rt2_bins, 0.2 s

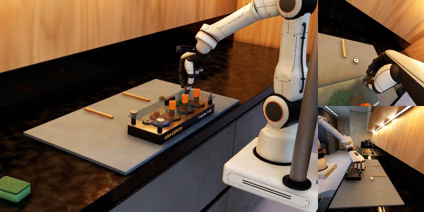R 554 -196 112, 4 -4 -100, 74 -67 5, 16, tips 21 48 175, 34 85 177, 8 86 177, -14 57 91, -30 56 82. Base. Camera -362 1471 736, 50 -79 -36, -83 -55 5

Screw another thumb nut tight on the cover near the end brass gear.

0 128 128 128 129 129 76 255 128 132 127 128 126 128 128 125 128 128 128 126 128 129 126 128 128 128
